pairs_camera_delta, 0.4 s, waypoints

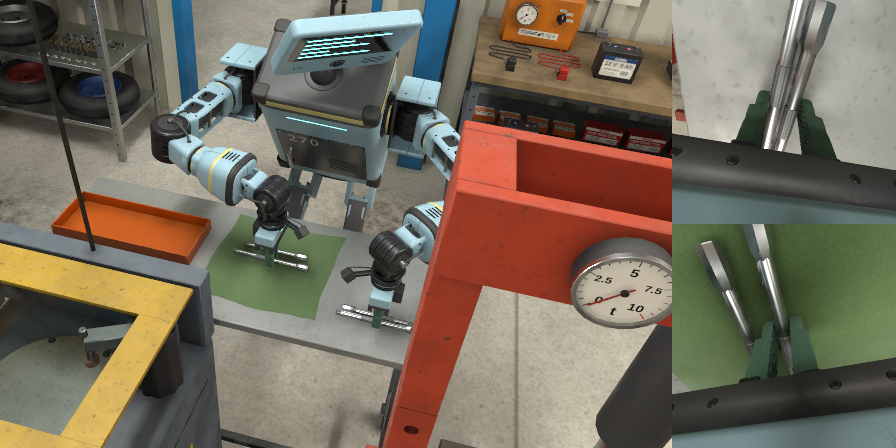R -163 89 1503, -8 75 65, -28 61 -74, 14. L 98 216 1383, -8 75 65, 25 -62 75, 30. Base. Camera 1072, 8 -75 -65

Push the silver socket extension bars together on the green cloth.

R: position x=+0 y=+1 z=+2 rotation rx=+0.4 ry=+0.5 rz=+0.2 grip=+11 | L: position x=-1 y=+0 z=+0 rotation rx=-0.2 ry=-0.1 rz=+0.1 grip=-30 | base forward=+0 left=+0 turn_left=+0.0
